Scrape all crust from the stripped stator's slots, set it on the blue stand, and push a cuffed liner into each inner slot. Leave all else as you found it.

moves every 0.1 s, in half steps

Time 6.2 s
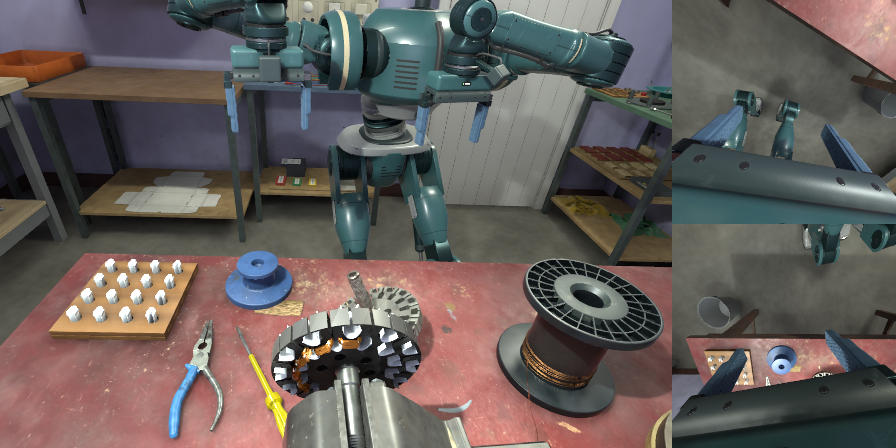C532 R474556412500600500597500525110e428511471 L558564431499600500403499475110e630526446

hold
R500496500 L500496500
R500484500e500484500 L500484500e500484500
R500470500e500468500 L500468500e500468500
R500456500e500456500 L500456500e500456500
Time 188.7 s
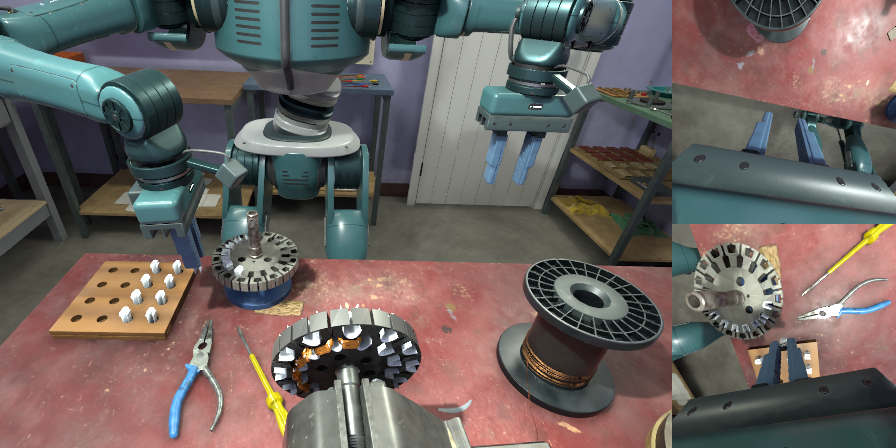C532 R458584355508599509508508401011e386523381 L565559377500600500400500500033e614509433

R606500521507494493500
R568510514506496494500
R527514504
R504510499
R500504500
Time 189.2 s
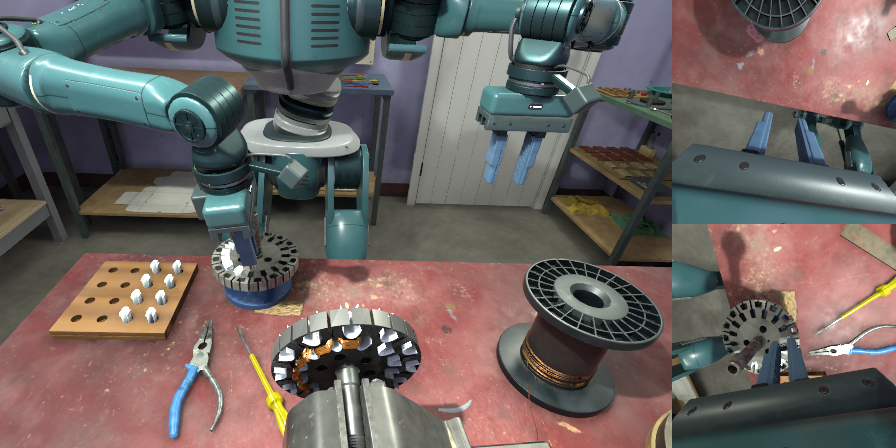C532 R473585358511598514511513401011e397526377 L565559377500600500400500500033e614509433

hold
hold
R494506500500510500500
R493510499501516499500
R493512499501512499500
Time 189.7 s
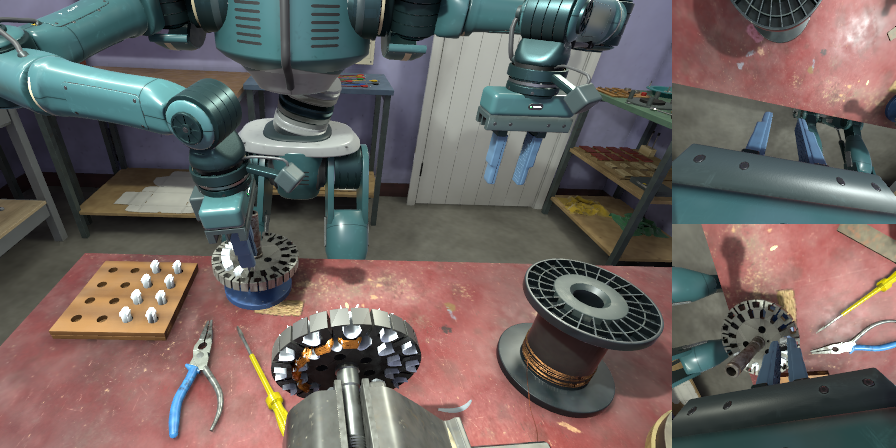C532 R473586358512598513505513401011e396527378 L565559377500600500400500500033e614509433

R496510499
R496508499500502500500
R496504499
R497502497497500503500
R500502497493500510500
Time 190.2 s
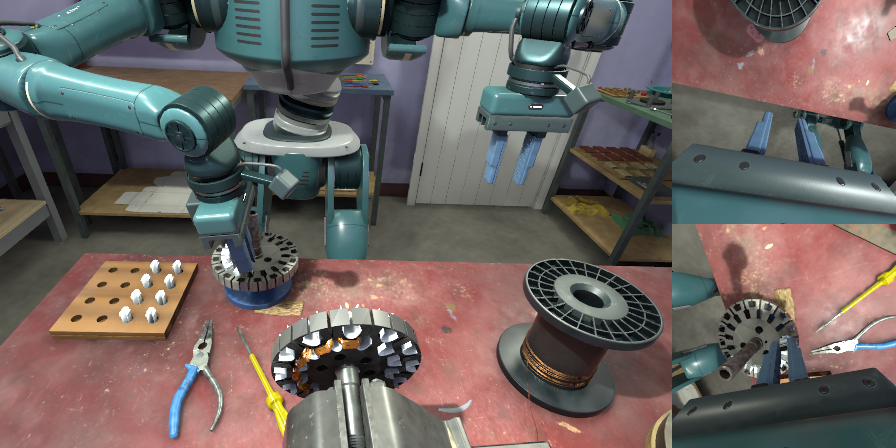C532 R472588358513598513503512401011e395528378 L565559377500600500400500500033e614509433

R503506500487500516500
R503506503482500516500
R503506503484500510500
hold
hold
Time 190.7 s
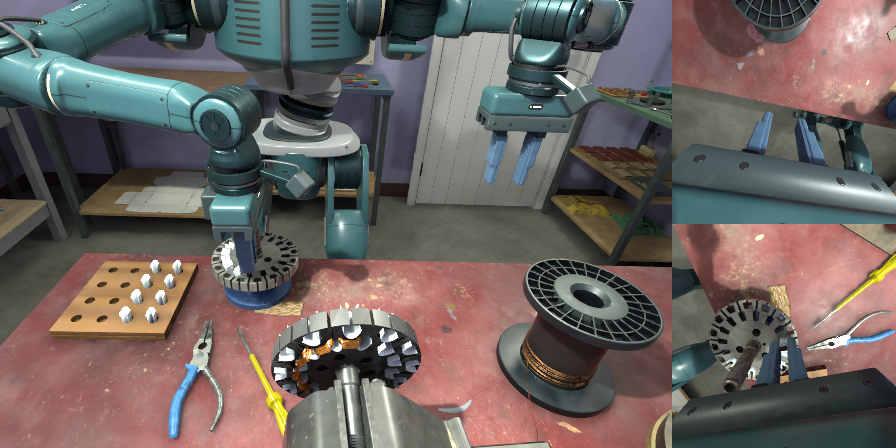C532 R473589358503600502502502400011e399526376 L565559377500600500400500500033e614509433

hold
R501506501499500501500
R501514501497500503500
R501520501497500503500
R500518500
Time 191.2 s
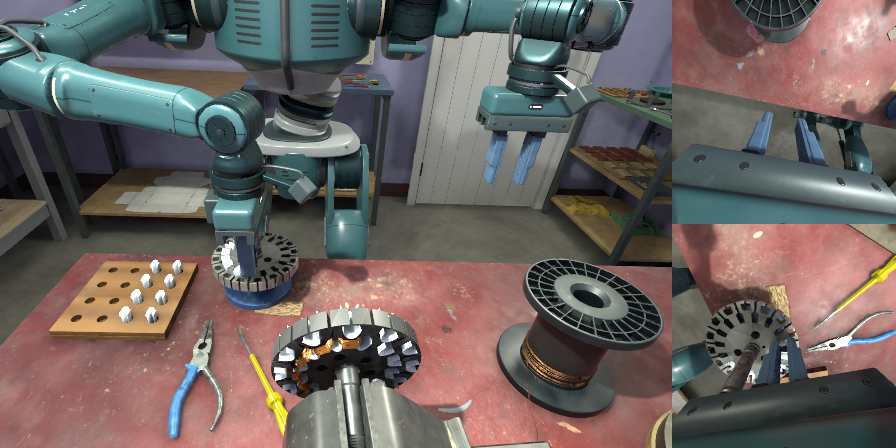C532 R473591358501600501502501400011e400527376 L565559377500600500400500500033e614509433

R500510500
R500504500500500500510
R501500501500500500509
hold
hold
